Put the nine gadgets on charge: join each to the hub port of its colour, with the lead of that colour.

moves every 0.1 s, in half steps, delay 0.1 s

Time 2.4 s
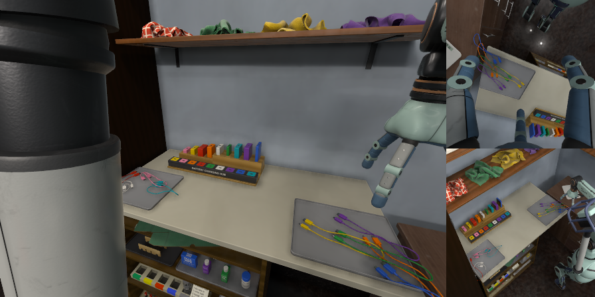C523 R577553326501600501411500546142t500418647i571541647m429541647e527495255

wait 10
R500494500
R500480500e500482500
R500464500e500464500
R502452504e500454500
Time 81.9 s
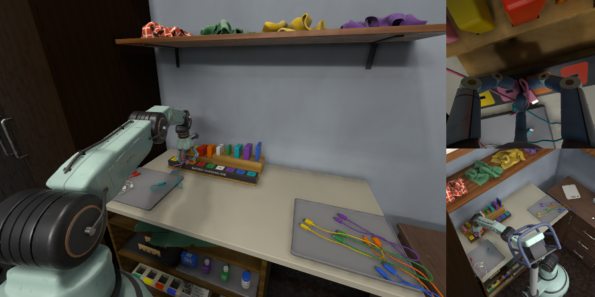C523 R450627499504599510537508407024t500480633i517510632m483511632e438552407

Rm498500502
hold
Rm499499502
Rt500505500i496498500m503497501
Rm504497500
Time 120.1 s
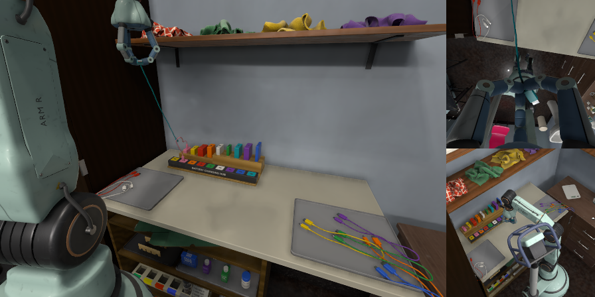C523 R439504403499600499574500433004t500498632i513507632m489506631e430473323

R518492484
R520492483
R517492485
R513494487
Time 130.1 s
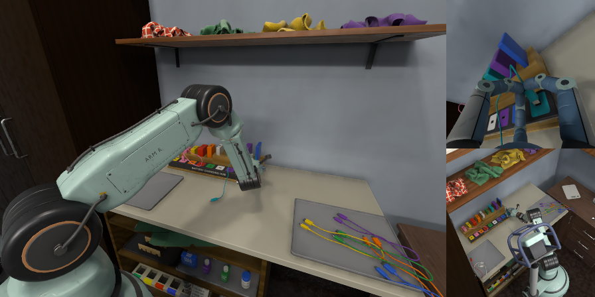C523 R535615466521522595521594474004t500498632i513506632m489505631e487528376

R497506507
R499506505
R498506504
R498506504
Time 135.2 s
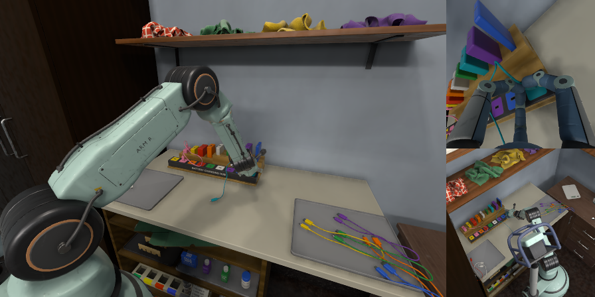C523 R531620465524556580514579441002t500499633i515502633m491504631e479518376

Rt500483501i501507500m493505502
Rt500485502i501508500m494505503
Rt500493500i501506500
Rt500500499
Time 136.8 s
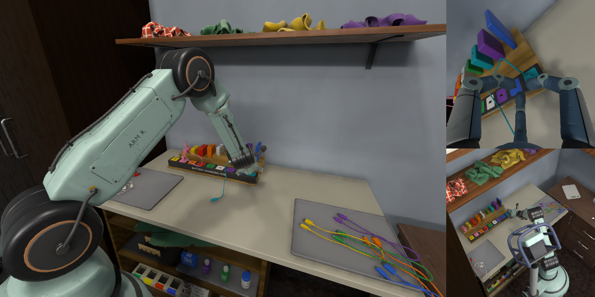C523 R529613456524556579514579440020t500482632i515509633m485509633e477509370

R499494494t500498500i502501500m498501500
R494488487498502501500
R490482480
R486480476498498504500
R482480471497496507500
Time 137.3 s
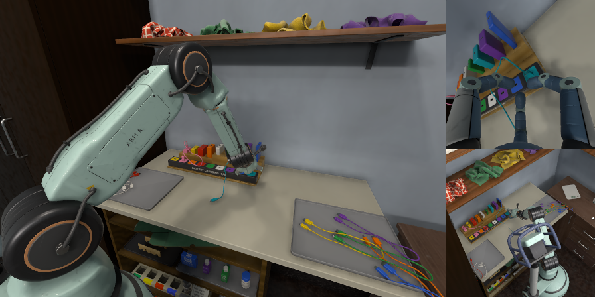C523 R528611454524557579513578439023t500480632i517510633m483510633e475506369

R478482471496494509500
R473484472494492513500
R471488471492488514500
R470494474489484516500
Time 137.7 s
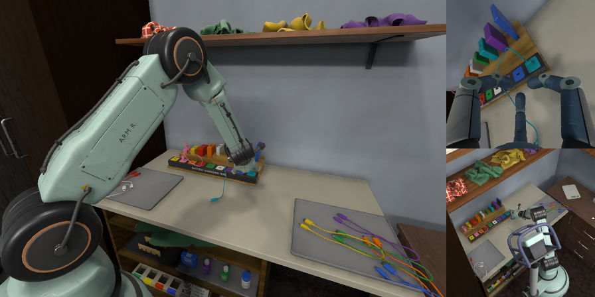C523 R523607447517561578511577437024t500480632i517510633m483510633e473500364

R469502479484482519500
R469506484480482517500
R468508486476482514500
R467508485471482510500
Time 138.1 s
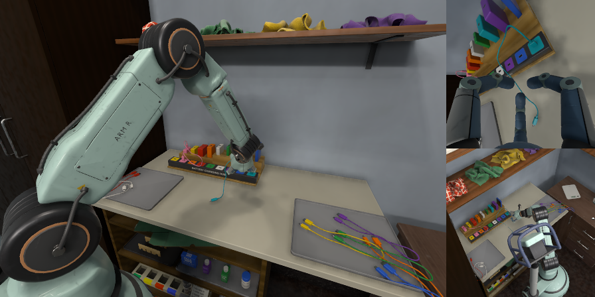C523 R516607442500570571510571430024t500480632i517510633m483510633e472498361

R467508485469484507500
R467508485466484502500
R466508486464486498500
R466508486463486492500
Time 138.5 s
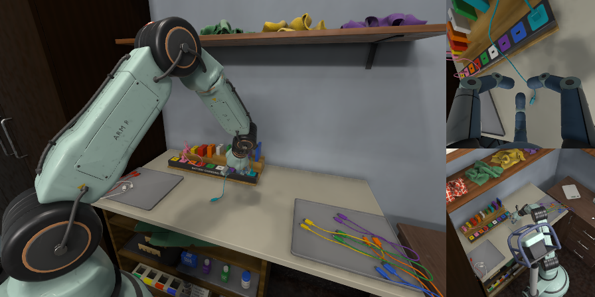C523 R508609439488584553516554418024t500480632i517510633m483510633e470497362

R466508486462486488500
R465512484463488485500
R463514485466490483500
R462520483469490484500
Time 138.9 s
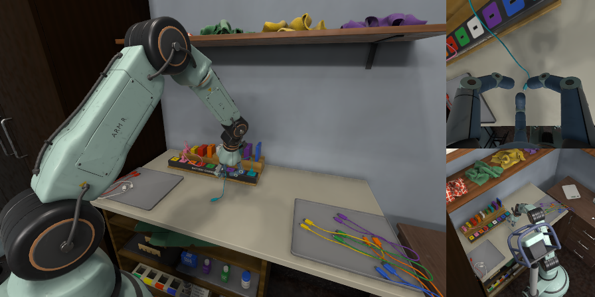C523 R501611435491596527527528408024t500480632i517510633m483510633e464497366

R461526482473490486500
R464528482479492489500
R467528485484494493500
R470526485487494498500
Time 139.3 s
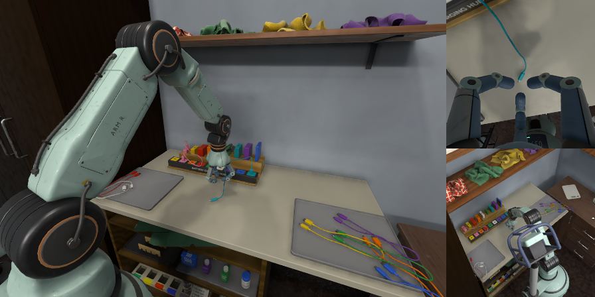C523 R493617431501600508535507407024t500480632i517510633m483510633e458497370

R477524488491496501500
R483518491494498501500
R488512496497498502500
R493506497
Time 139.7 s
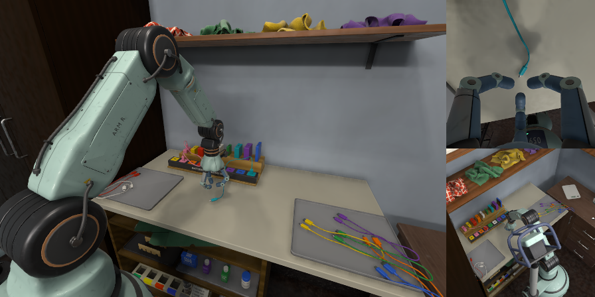C523 R488622428501600500538500408024t500480632i517510633m483510633e457499373

hold
hold
hold
R504512500
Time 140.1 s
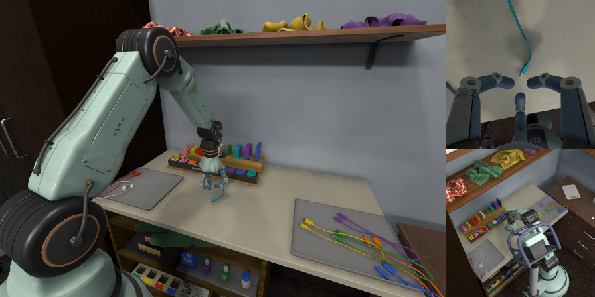C523 R487623427501600500539500408024t500480632i517510633m483510633e457499373

R511524498500498500500
R518538499499496503500
R522548498501496502500
R522550498500496500500
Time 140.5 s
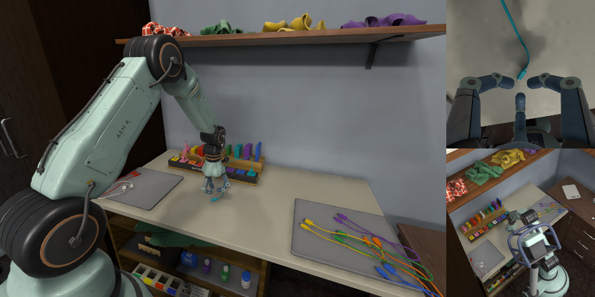C523 R489629427500600500540500409024t500480632i517510633m483510633e459502376

R520544498500496500500
R511536498
R504526500
R500516500
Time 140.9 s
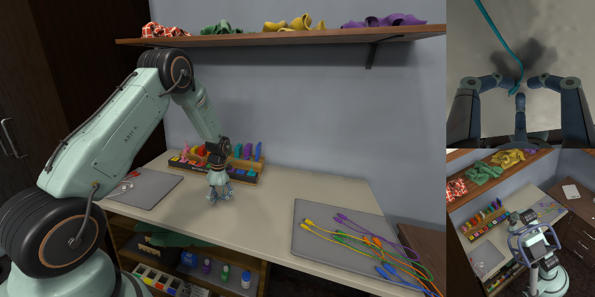C523 R493638427499600499542500409024t500480632i517510633m483510633e464509379

R500508500
R500504500
hold
hold
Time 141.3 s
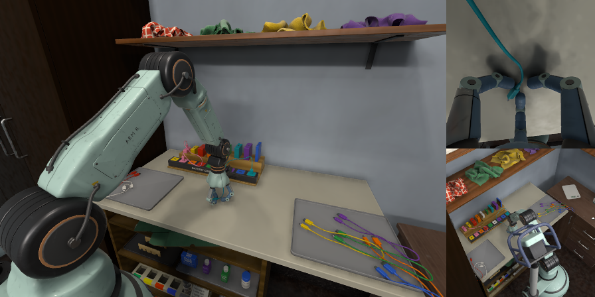C523 R493640427500600500542500409024t500480632i517510633m483510633e464510380

hold
R500504500
R500506500
R500500500
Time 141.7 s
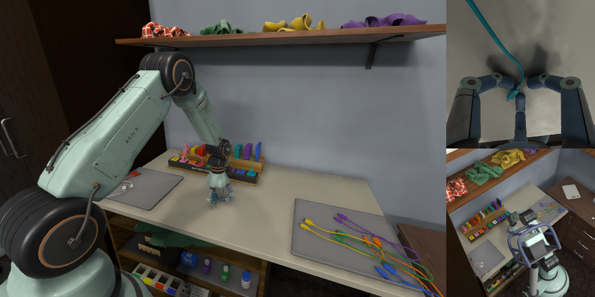C523 R493640427500600500542500409024t500480632i517510632m483510632e464510380

Rt500500501
hold
hold
hold
hold
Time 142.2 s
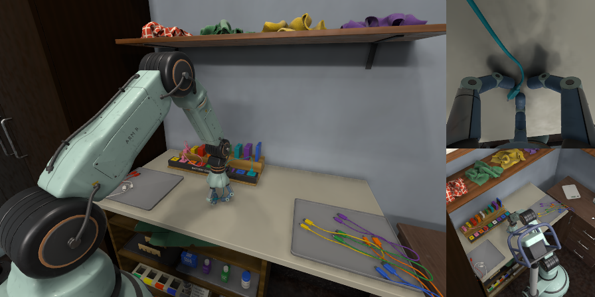C523 R493640427500600500542500409024t500480633i517510632m483510632e464510380

Rt500502500i498499500m502499500
Rt500505500i496497500m504498500
hold
Rt500499500i496497500m500501500
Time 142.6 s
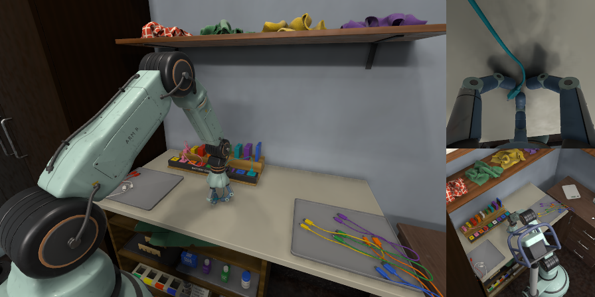C523 R493640427500600500542500409019t500483633i515509633m484509633e464510380

Ri496498500m499500500
Ri496498500
Ri496498500
Ri496498500
